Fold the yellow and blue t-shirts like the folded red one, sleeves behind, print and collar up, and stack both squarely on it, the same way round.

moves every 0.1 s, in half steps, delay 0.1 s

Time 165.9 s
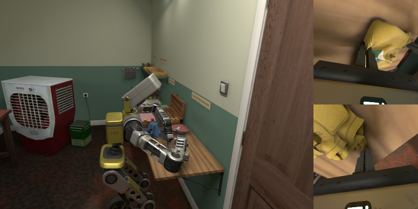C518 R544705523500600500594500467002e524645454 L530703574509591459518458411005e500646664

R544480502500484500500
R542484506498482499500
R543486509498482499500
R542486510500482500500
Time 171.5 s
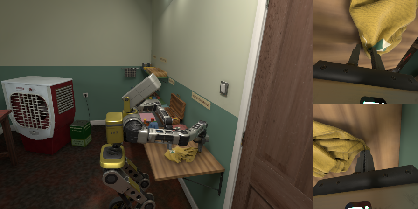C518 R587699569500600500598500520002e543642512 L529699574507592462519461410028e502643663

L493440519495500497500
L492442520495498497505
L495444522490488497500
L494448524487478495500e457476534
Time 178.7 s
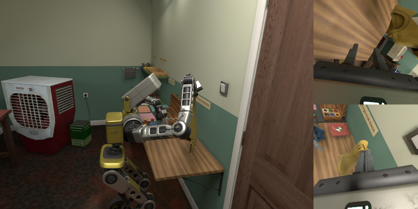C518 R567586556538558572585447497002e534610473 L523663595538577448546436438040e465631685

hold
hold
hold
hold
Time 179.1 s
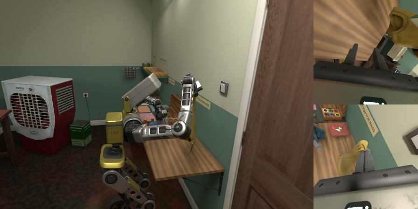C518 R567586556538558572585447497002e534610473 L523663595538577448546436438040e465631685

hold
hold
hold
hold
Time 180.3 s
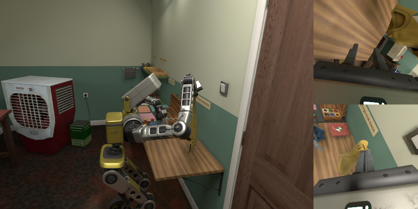C518 R567586556538558572585447497002e534610473 L523663595538577448546436438040e465631685

hold
hold
hold
hold
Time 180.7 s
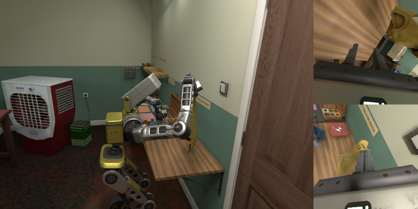C518 R567586556538558572585447497002e534610473 L523663595538577448546436438040e465631685

hold
hold
hold
hold
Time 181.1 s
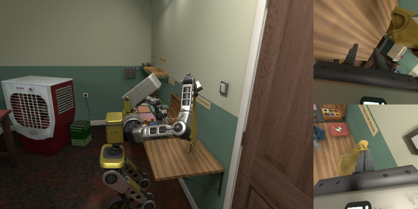C518 R567586556538558572585447497002e534610473 L523663595538577448546436438040e465631685

hold
hold
hold
hold
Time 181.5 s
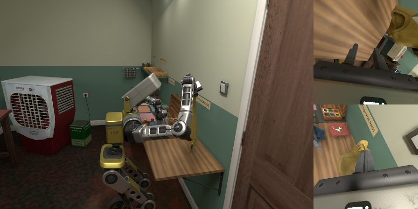C518 R567586556538558572585447497002e534610473 L523663595538577448546436438040e465631685

hold
hold
hold
hold
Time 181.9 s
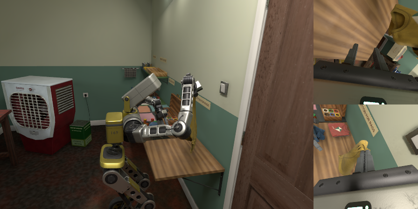C518 R567586556538558572585447497002e534610473 L523663595538577448546436438040e465631685

hold
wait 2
L502498501496498503500
L504496502491496504500
L505492503486494509500
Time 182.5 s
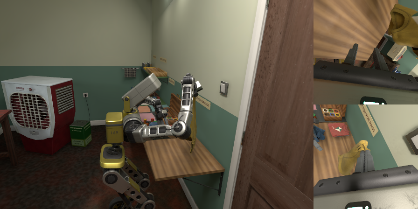C518 R567586556538558572585447497002e534610473 L523663595537577448546436439040e465631685

L506490501482490513500
L508488502478488516500
L508486502475486518500
L510486503472486519500
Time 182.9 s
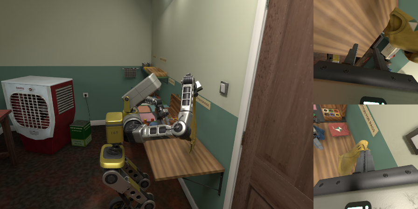C518 R567586556538558572585447497002e534610473 L524661596534573441556433451040e462631685

L510486503474486520500
L509486505475486518500
L510484503473486518500
L510484503472486519500
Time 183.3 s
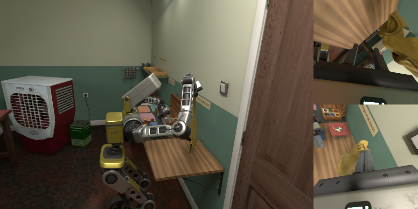C518 R567586556538558572585447497002e534610473 L526658596531565430570435471040e459632686

L512484504474486520503
L512486504474486520500
L510486503475486518500
L512484504475486518500
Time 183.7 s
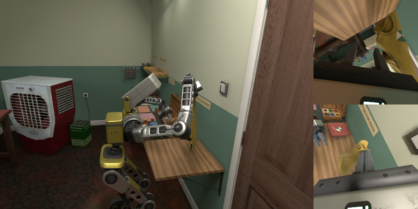C518 R567586556538558572585447497002e534610473 L529654597530553421582444494043e457634686

L512484504472486519500
L511484506472486519500
L511484506475486518500
L512484504475486518500
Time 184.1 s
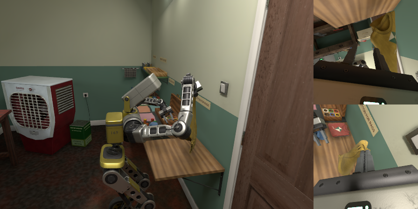C518 R567586556538558572585447497002e534610473 L531651598532542415589455511043e455634686

L513484505474486520500
L512484506474486520500
L512484506473484518500
L512484506473484518500
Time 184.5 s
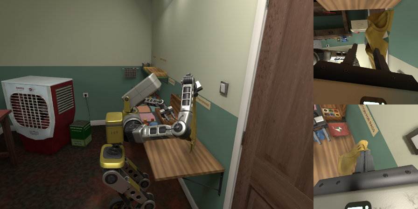C518 R567586556538558572585447497002e534610473 L534648599536530412592472528043e453635687

L511484506475486518503
L511486506477488518500
L509488505479490514500
L507492504486492511500
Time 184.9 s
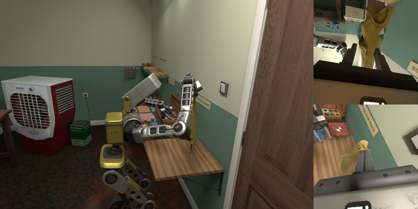C518 R567586556538558572585447497002e534610473 L536644601542519411591491541046e451636687

L505494503489494508500
hold
hold
hold
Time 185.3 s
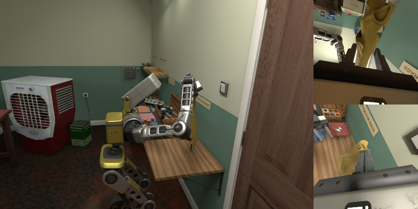C518 R567586556538558572585447497002e534610473 L538643601545514412589500546046e451636687

L505494496500504500500
L511488492500506500500
L519480485500510500500
L524476481500512500497
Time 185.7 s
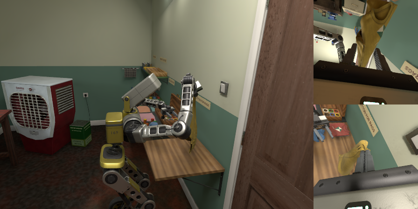C518 R567586556538558572585447497002e534610473 L539642600543514411590500544046e453636687

L527472474500516500500e561500491
L530472468500518500500e567498487
L528474463501518498500e570500482
L523480460501518498500e567502479
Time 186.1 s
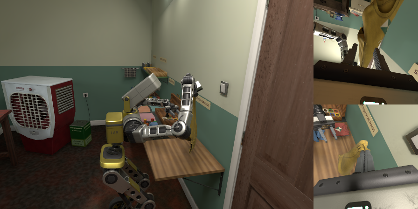C518 R567586556538558572585447497002e534610473 L544636595533514406594500533043e466637685

L518486457500520500500e560498479
L514492455500518500500
L512496455500512500500
L509500453
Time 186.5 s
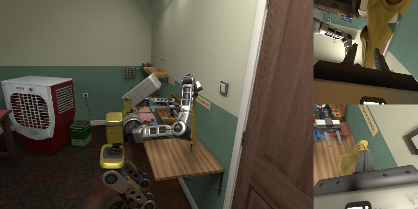C518 R567586556538558572585447497002e534610473 L549633586519514403598500519043e480637680

L508504454
L506506458
L505508469
L502506479
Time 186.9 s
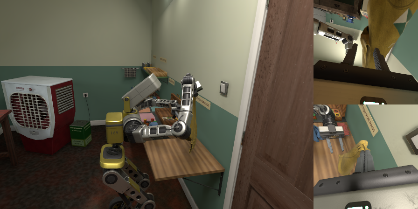C518 R567586556538558572585447497002e534610473 L550633576517514402599500517043e487637676

L501502489
L502500496
hold
hold
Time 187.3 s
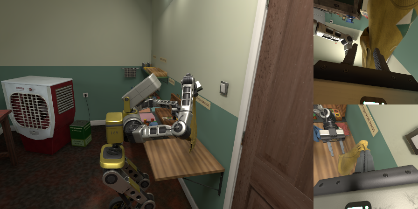C518 R567586556538558572585447497002e534610473 L551634573517514402599500517043e489637675

L502502492500500500497
L503502481500500500491
L504504475
L504504475
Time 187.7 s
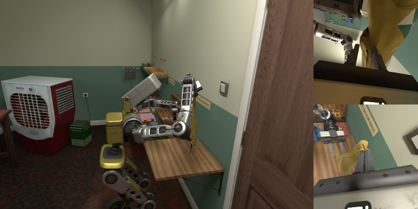C518 R567586556538558572585447497002e534610473 L551634570517514402599500517034e490637674

L503502486
L501500494
hold
L500500500500500500482
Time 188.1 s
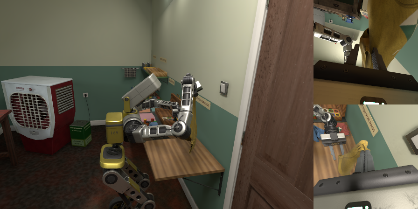C518 R567586556538558572585447497002e534610473 L552635568517514402599500517034e492637672

hold
hold
hold
L500500500500500500492
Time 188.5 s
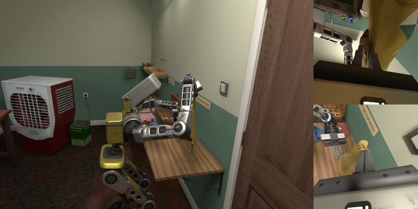C518 R567586556538558572585447497002e534610473 L552635568517514402599500517016e492637672

L500502500500500500492
L500502500500500500495
L500500500
hold
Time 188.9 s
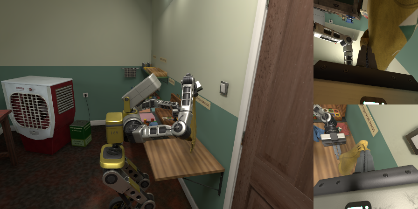C518 R567586556538558572585447497002e534610473 L552635568517514402599500517003e492637672

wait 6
R501500503 L496496503498500504500
R503500508503500499500 L493492505498498508500
R503500515 L489486508500496513500
R503500520502500501500 L484480510501496521500
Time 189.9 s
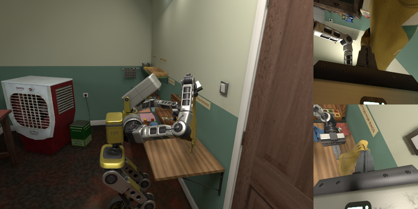C518 R568586557538557573585447497002e534610474 L551634568517514403598504518003e491636673

R503498524501500503500 L478476511499494524500
R505498530503498504500 L477474515499494529500
R506500532 L474470516498494530500
R507504531502500501500 L475470514499492529500
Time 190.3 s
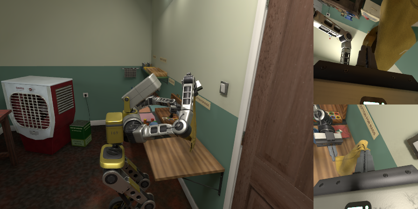C518 R569585563537557574586449497002e536609478 L546628571519517403595523522003e486629676

R505502530504500502500 L475472514499492529500
R504500531 L474472516500494531500e471464512
R506502532502498501500 L474472516498494530500e469464511
R504502531502498501500 L474472516499494529500e470468509
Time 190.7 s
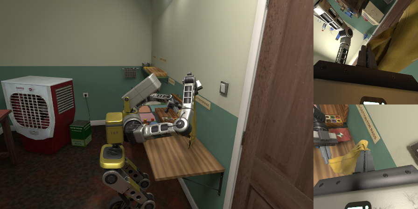C518 R570586569536556574587450496002e537608481 L541623574520520404587541526003e482624678

R505502530504498502500 L474472516499492529500e471474508
R506502532 L472470515500492530500
R506502532503500504500 L472470515500494530500
R505502534 L472472515499494529500
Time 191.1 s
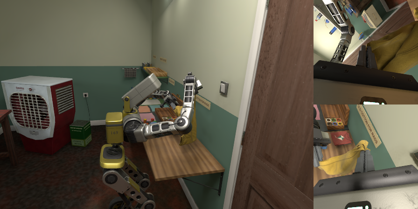C518 R571587577534556576587451497002e538608488 L535616578520524405573561531003e473616681

R506502532502498501500 L471472517499490529500
R504502531502498501500 L471472517500488530500
R506504532 L471472517502488530500
R505504534501500503500 L471472517503490529500
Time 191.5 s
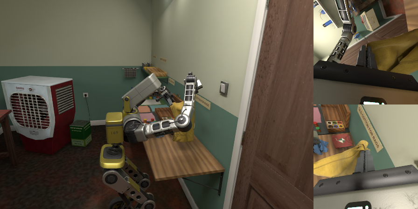C518 R572587583532555577588453497002e539607492 L529611581522528406558573535003e468613682

R505504534503498504500 L471472517501488528500
R505506534 L471472517500488530500
R506508532501498503500 L469472516502488530500
R505506534 L469472516503488529500
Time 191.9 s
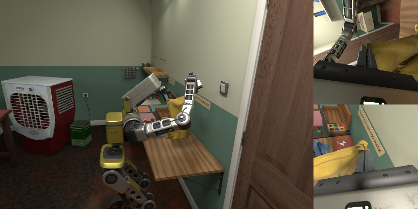C518 R573588590530555578589455498002e540607497 L523605584523534409538583540003e462610682

R505506534501500503500 L469472516501488528500
R504506536 L468472517500488530500
R507508535501498503500 L468472517500488530500
R505508534 L468472517501488528500
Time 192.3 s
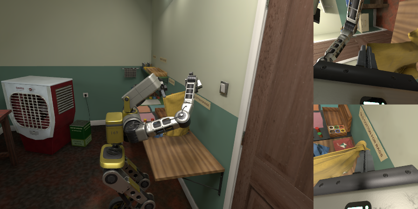C518 R574590598529556578590457498002e540606504 L516599588523540411515589544003e457608682

R504508531504500502500 L470476514502490526500
R504506527504500502500 L474480511501492523500
R506504519 L480484508502496517500
R504502513 L486490506501498512500
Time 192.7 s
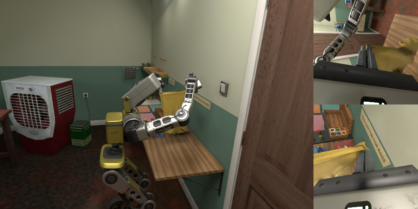C518 R575591604527555579591458499002e539607509 L510593592523545414494589545003e454606682

R503502506 L492496503
hold
L498500499500500500500
hold
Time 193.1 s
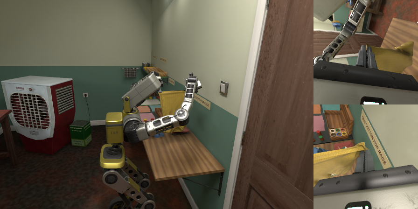C518 R575592606526555579591458499002e539607511 L509592593521547414489588545003e454606682

hold
hold
hold
hold
